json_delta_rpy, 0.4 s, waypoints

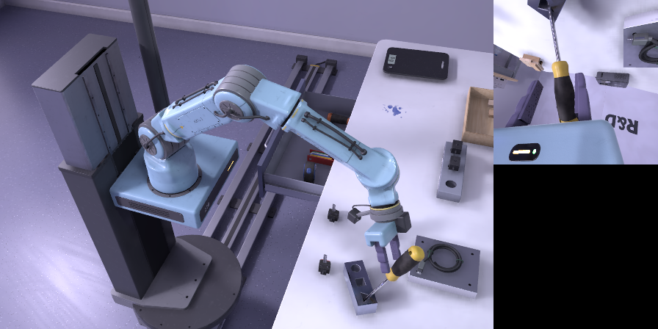R 727 -194 327, 38 -42 -83, 27 90 -34, 52. Base. Camera 719 -892 1253, -30 65 -70, 93 36 -7

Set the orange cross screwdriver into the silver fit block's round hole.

{"arm": {"position": {"x": -17.0, "y": 20.9, "z": 37.6}}}
